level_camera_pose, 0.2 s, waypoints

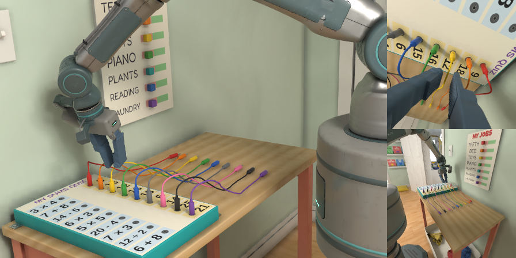R -227 425 1183, 18 93 32, -86 -1 50, 18. Base. Camera 535, -2 29 96, 100 5 0
R443606546518593532414499550018 B500500500

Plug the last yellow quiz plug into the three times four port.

R445603548509596527407499536018
